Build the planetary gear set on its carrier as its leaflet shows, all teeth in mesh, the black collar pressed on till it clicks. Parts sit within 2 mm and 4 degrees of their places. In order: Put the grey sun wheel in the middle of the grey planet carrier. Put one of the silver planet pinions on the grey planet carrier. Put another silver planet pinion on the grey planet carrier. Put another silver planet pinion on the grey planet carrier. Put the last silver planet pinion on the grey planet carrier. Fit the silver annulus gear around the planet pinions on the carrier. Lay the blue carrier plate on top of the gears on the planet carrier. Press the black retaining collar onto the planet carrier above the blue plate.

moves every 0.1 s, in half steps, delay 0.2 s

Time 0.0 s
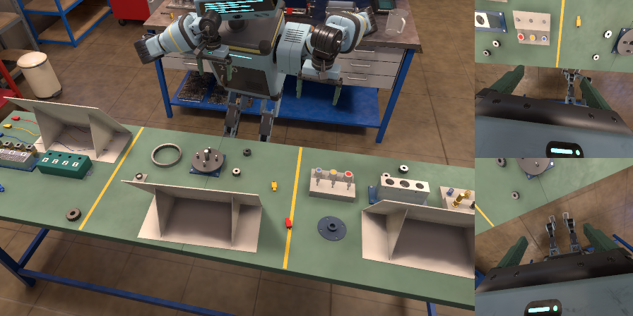C547 R471691542499600500407499537110e406670562 L560677484500600500407500537110e604642544

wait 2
L504500501
L510500500500496502500
L518500501498494502500
L524502502498494502500
L528502505500492502500e519506516
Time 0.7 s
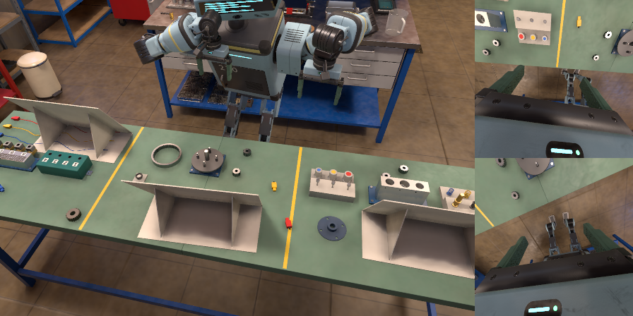C547 R471691542499600500407499537110e406670562 L562677484499600499406499535110e606643545

L534504504499490504500e523506521
L538506505497488506500e529512522
L543510508497488506500e532518522
L545512508499486506500e534522523
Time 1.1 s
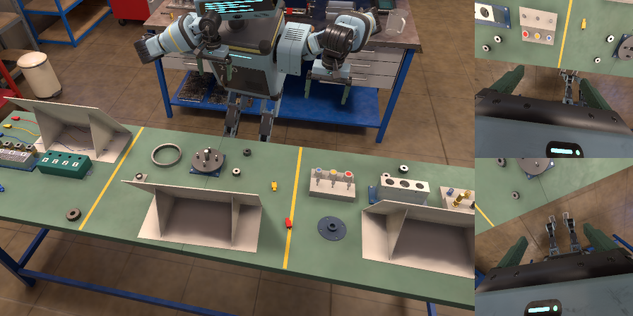C547 R471691542499600500407499537110e406670562 L569678485496600498404497528110e611645549

L545516510499486506500e534526523
L545522510499486508500e536530525
L543526512500486510500e536536523
L541530512500486510500e537542521
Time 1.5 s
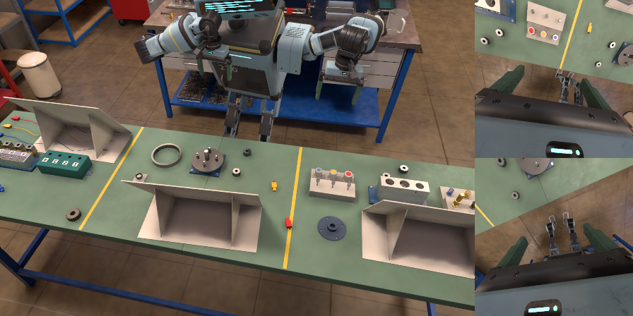C547 R471691542499600501407499537110e406670562 L579682487491599496402492518110e619650554

L535536511502486513500e535546519
L526542511502488513500e534550516
L519544510502490513500e530556512
L508548510504492513500e525558507
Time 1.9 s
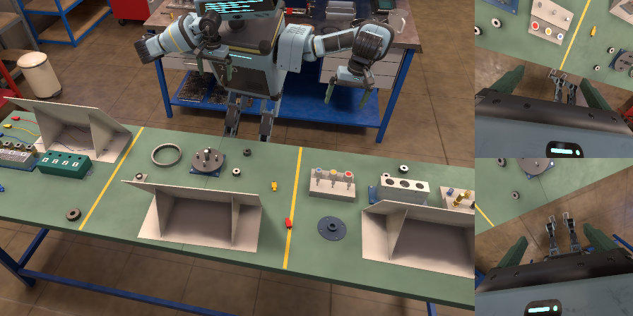C547 R471691542499600500407499537110e406670562 L587690490482598495402483507110e627661559

L500550508504494513500e522558504
L493550507504496513500
L489548506506496511500
L482548507509498508500e506548491
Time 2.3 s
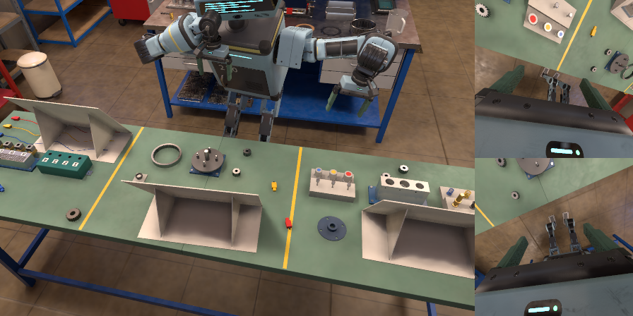C547 R471691542499600500407499537110e406670562 L587702491471596496404471502110e632674559

L477544506509502506500e503550486
L471542505507504505500e499550482
L464540506507504505500e496546477
L457536504507506503500e491542474
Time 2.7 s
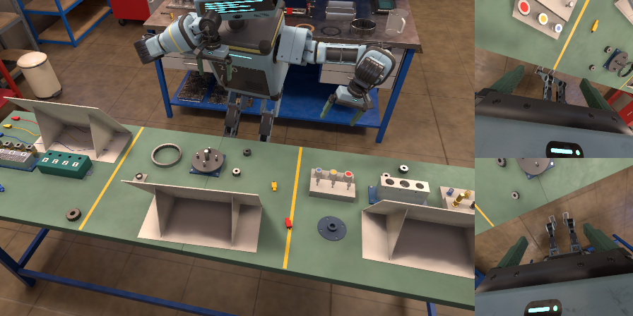C547 R471691542499600500407499537110e406670562 L582710492467594501406467501110e633685556

L451532503506508503500e485536469
L447528502504510501500
L445524502504510499500e479532459
L442516503502512498500e480508464
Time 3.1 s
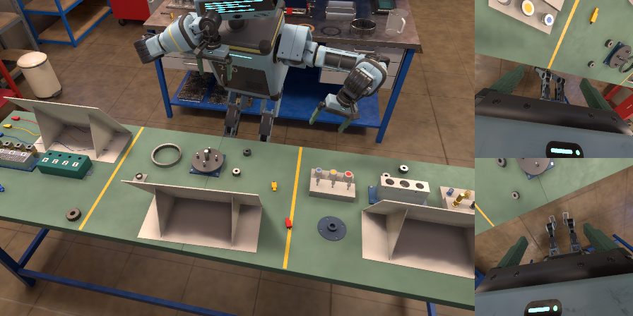C547 R471691542499600500407499537110e406670562 L571718493466594508406465506110e630694549

L442510503501514496500e478498463
L442508505499514494500e473502460
L444506506498512491500e471500460
L448504505498512491500e470494462
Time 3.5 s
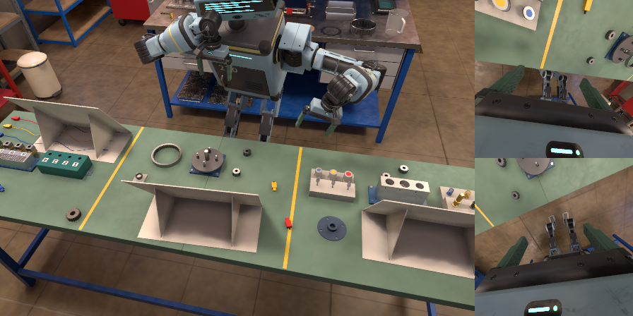C547 R471691542499600500407499537110e406670562 L558720494471595512406469515110e625696541

L454500506496512491500e474490467
L458498506496512491500e473486469
L460496505496512489500e471484468
L464494506494510489500e473478472
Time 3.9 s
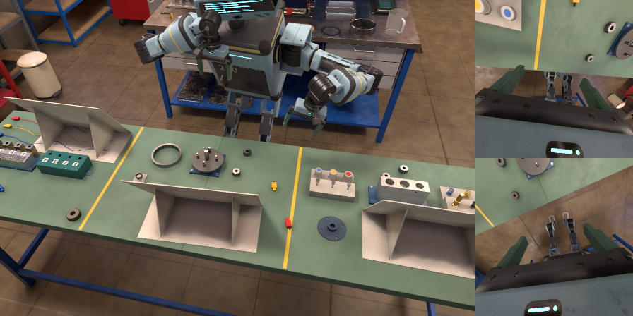C547 R471691542499600501407499537110e406671562 L549721495478597511406476523110e619694534

L470494507492510488500e476478477
L475494505492508488500e481476482
L479494504494506491500e477476481
L481492503494506491500e481480484
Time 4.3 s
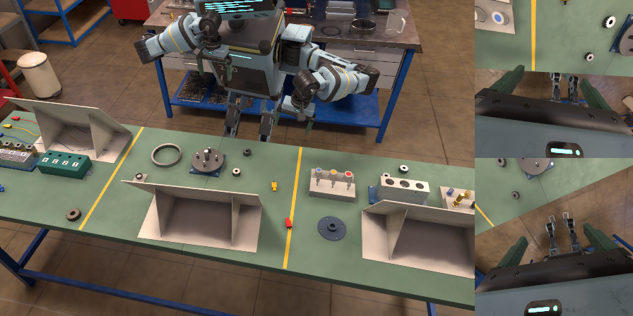C547 R471691542499600501407499537110e406670562 L542719496488599508406486531110e613689528

L485494503494506491500e482480486
L487494502494504491500e486480489
L489494502495504493500e488484490
L492496500495504493500e487488493
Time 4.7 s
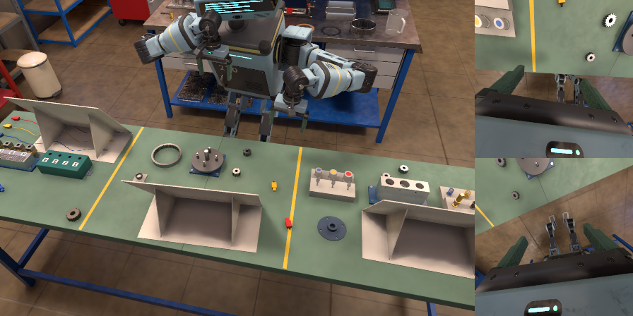C547 R471691542499600500407499537110e406670562 L539718497495600503406494535110e609684525

Re500500500 L494496501497502495500e491486496
L496498501499500496500e494490497
L498498502498500498500e498494500
hold
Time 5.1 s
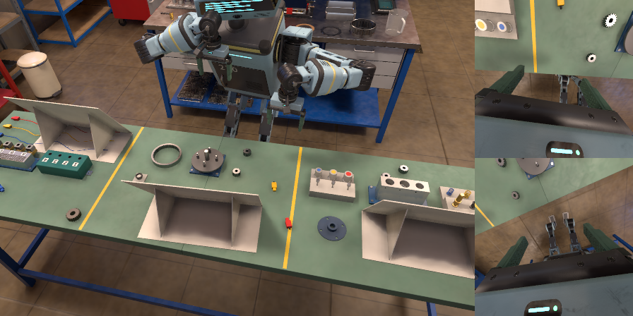C547 R471691542499600501407499537110e406670562 L537717497500600501407500536110e607682524

L500498500
hold
hold
hold
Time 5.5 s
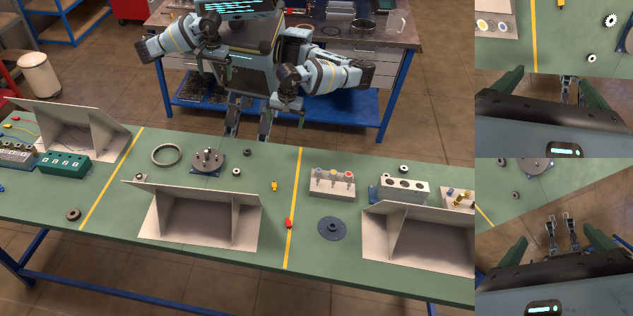C547 R471691542499600500407499537110e406670562 L537717497500600500407500536110e607681524

B504498495
B511495484
B519492472
B527488460
B534484450
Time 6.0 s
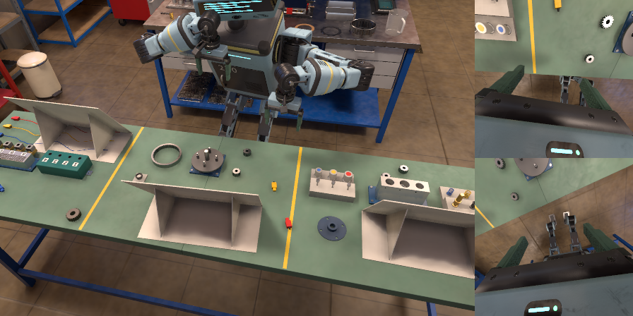C547 R464691541499600500409499541110e400670563 L529717493499600500409500541110e599681516

B540481441
B545478434
B548476429
B550475426
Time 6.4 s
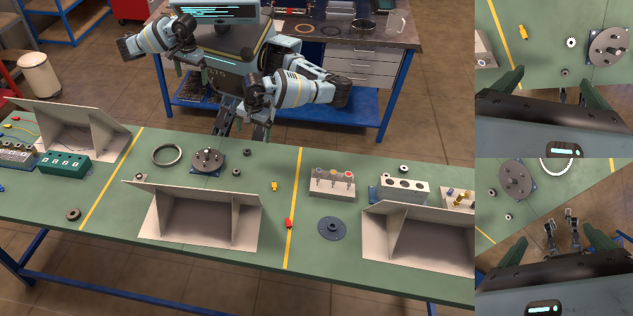C547 R440691537499600500416499554110e376670570 L497717480500600500416500554110e564681489

B551475424
B550475425
B548476427
B546477431
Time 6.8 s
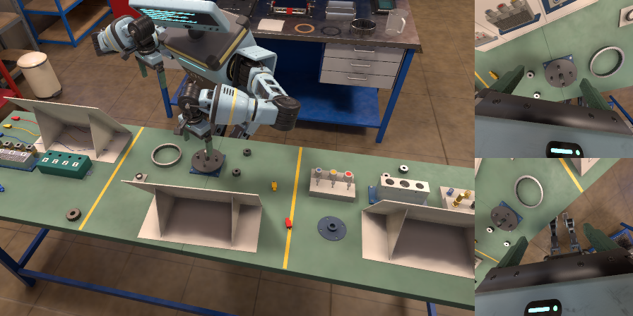C547 R402691538500600501430499572110e347671585 L444717469500600500430500571110e512681463

B542480438
B536483446
B530486456
B523489467
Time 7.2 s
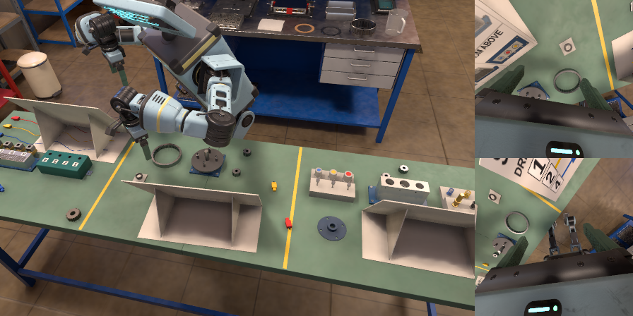C547 R368691546500600501446499584110e326671602 L396717471500600500446500584110e464681451

B515493478
B506497490
hold
hold
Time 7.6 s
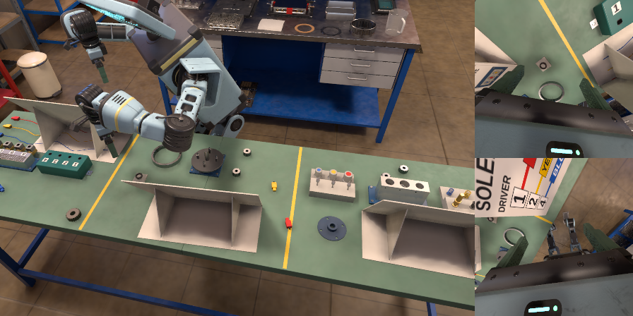C547 R354691552500600501454500589110e319671610 L375717475500600500454500589110e445681449

hold
hold
hold
hold
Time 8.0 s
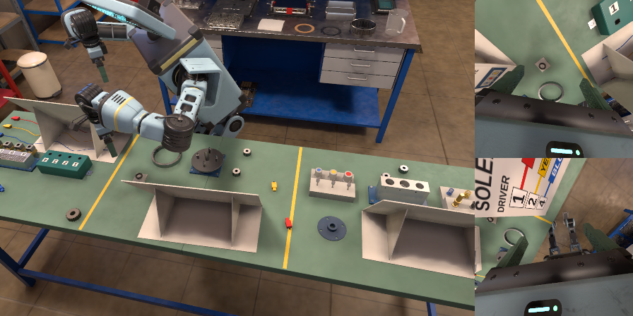C547 R356691552500600501454499589110e320671610 L376717475500600500454500589110e446681449

hold
L486510485500500500468
L469520468
L454532451
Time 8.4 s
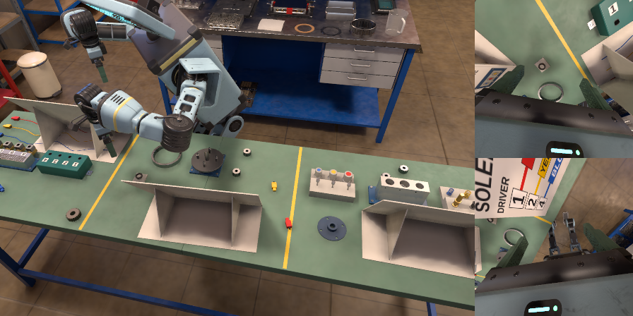C547 R355691552500600501454499589110e319670610 L375717473500600500454500589103e446681449

L445538437
L440542432
L438542431
L438542431e451504509
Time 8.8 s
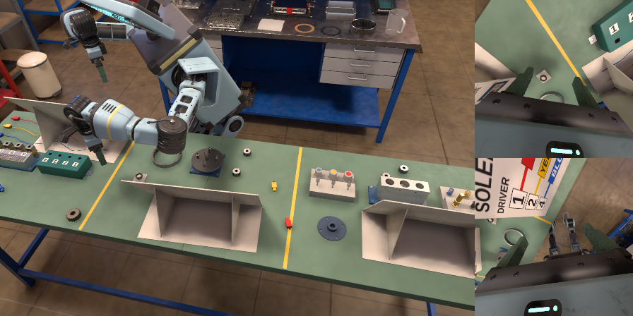C547 R355691552500600501454499589110e319670610 L363725461500600501454499589078e438684450

L438542429498500502500
L438540429
L438544429
L439542434
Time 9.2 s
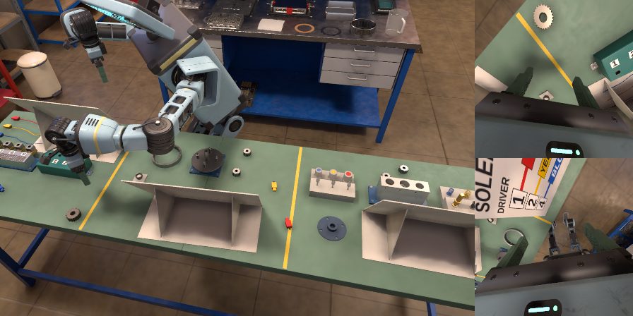C547 R355691552500600501454499589110e319670610 L350734446500600501454499589078e426687452

L442544438
L456552453
L471560468496500501500
L487552483
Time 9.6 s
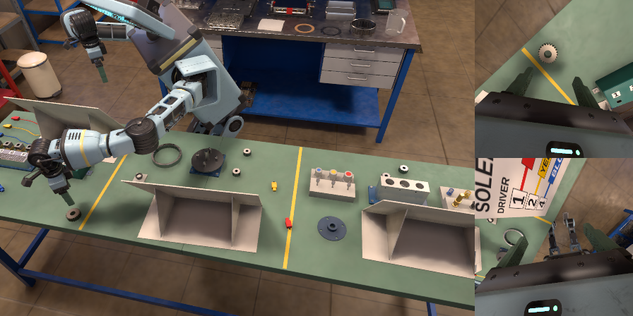C547 R355691552500600501454499589110e319670610 L339743434500600501453499589078e410692459

L495536495
L498518500
L500506500500500500500
hold
